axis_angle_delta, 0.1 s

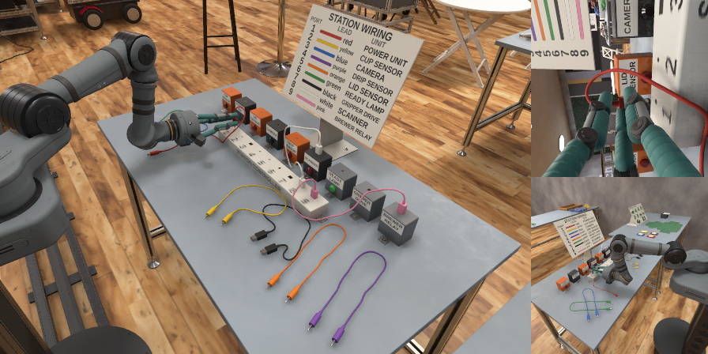R 704 208 83, 99 -1 -13, -11 -64 -76, 17. Base. Camera 178 -742 694, 45 64 -62, 82 -57 0

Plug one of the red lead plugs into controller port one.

position: -0.1 0.1 -0.7; rotation: 0.79 -0.60 -0.11 0.4; gripper: 0.0
base: 0.0 0.0 0.0
